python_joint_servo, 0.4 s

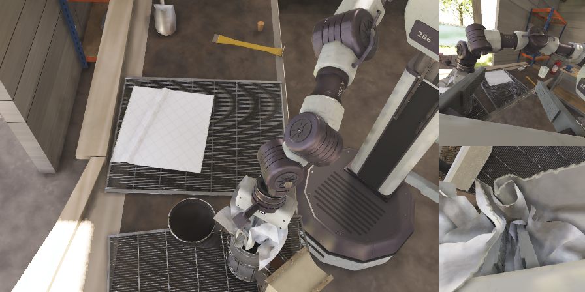R joints 97 -11 -137 29 -54 37 -50, 727 -29 172, 24 7 -97, 27 -96 0, 20. L joints 48 50 -15 106 -65 39 -116, 488 138 418, 5 -99 -11, -100 -5 -4, 104. Torso joints 809. Camera 1034 143 1056, -39 -37 -84, -71 70 3
right.servo_j([1.697, -0.198, -2.391, 0.499, -0.937, 0.646, -0.865])
right.gripper.move(0.020)
left.servo_j([0.844, 0.879, -0.268, 1.856, -1.129, 0.675, -2.027])
left.gripper.move(0.104)
torso.move(0.809)

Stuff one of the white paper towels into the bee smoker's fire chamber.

right.servo_j([1.877, -0.121, -2.258, 0.673, -1.048, 0.592, -0.881])
right.gripper.move(0.053)
left.servo_j([0.845, 0.879, -0.269, 1.854, -1.129, 0.675, -2.028])
